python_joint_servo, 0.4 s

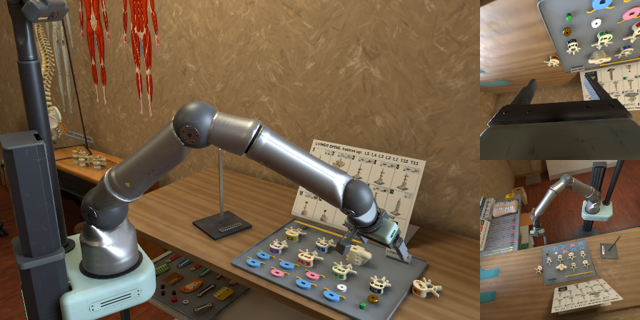R joints 60 44 18 78 33 43 -80, 583 -441 204, 64 11 -76, -17 99 0, 95. Torso joints 476. Base. Camera -198 -1058 754, 49 81 -33, 85 -52 -1
arm.servo_j([1.048, 0.760, 0.306, 1.355, 0.576, 0.751, -1.399])
arm.gripper.move(0.095)
torso.move(0.476)
base.move(0.000, 0.000, 0.000)

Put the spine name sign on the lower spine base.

arm.servo_j([0.940, 0.889, 0.356, 1.243, 0.592, 0.676, -1.398])
